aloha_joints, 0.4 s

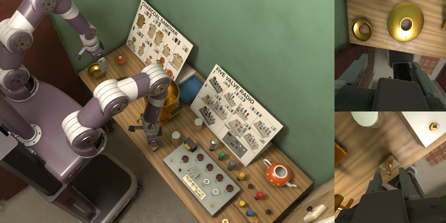R joints 20 56 31 108 0 -15 24, 300 -274 92, -1 0 -100, -68 -73 0, 38. L joints -8 32 17 113 1 17 -5, 403 138 263, 1 0 -100, -22 -97 0, 94. Torso joints 880. Base. Camera -96 -703 1483, 36 30 -88, 62 -78 -2
[-0.143, 0.567, 0.289, 1.978, 0.013, 0.299, -0.094, 1.00, 0.342, 0.977, 0.540, 1.889, -0.004, -0.256, 0.414, 0.41, 0.880, 0.000, 0.000, 0.000]

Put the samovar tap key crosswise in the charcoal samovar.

[-0.143, 0.567, 0.289, 1.978, 0.013, 0.299, -0.094, 1.00, 0.328, 1.008, 0.542, 1.862, -0.005, -0.260, 0.437, 0.40, 0.880, 0.000, 0.000, 0.000]
